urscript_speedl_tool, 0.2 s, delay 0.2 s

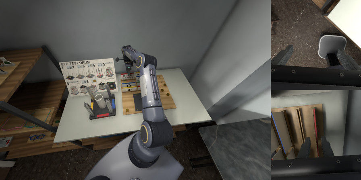R -63 652 717, 0 100 0, -14 0 99, 26. L -548 428 36, 0 100 0, 74 0 67, 110. Base. Head -42 52. Camera 1601, 0 79 61, 100 0 0

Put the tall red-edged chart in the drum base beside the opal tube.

speedl(in_tool([0.000, 0.001, 0.007, 0.00, 0.00, 0.00]), a=5) # right
rq_move(255) # right
speedl(in_tool([0.000, 0.000, 0.000, 0.00, 0.00, 0.00]), a=5) # left
rq_move(0) # left
set_base([0.000, 0.000, 0.00])
set_head([0.00, 0.00])
